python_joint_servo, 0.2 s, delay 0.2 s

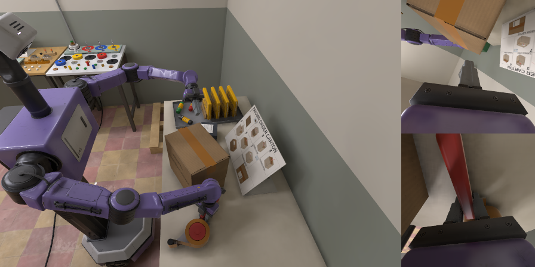R joints 74 19 80 39 60 94 -50, 619 -253 20, -13 -12 -98, 69 -73 0, 26. L joints 85 46 96 71 129 74 100, 630 136 337, 10 -92 -37, 94 21 -27, 0. Torso joints 809. Base. Camera 552 -606 961, 9 69 -72, 99 -12 1
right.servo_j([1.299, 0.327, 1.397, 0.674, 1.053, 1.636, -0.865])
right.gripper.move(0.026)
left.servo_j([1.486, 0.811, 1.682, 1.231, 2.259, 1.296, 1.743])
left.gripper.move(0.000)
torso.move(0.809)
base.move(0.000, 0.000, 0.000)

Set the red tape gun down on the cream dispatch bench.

right.servo_j([1.283, 0.302, 1.399, 0.628, 1.058, 1.623, -0.877])
right.gripper.move(0.052)
left.servo_j([1.485, 0.807, 1.681, 1.226, 2.259, 1.298, 1.741])
